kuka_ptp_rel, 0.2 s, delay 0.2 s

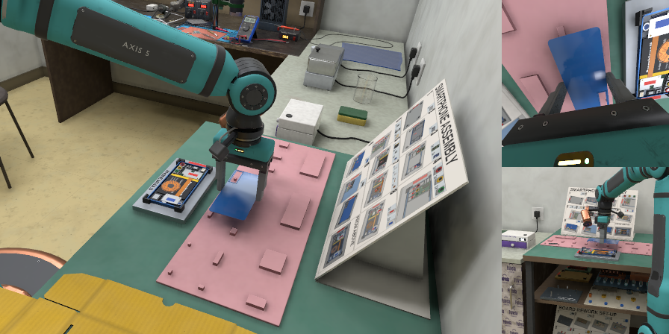R joints -30 1 110 0 68 -60, 571 294 48, 0 0 -100, -100 0 0, 74. Camera 749 -311 523, -21 81 -55, 95 31 9

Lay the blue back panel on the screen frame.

PTP_REL {A1 -0.66, A2 -2.26, A3 2.21, A4 0.02, A5 0.01, A6 0.52}
GRIP(72.1)
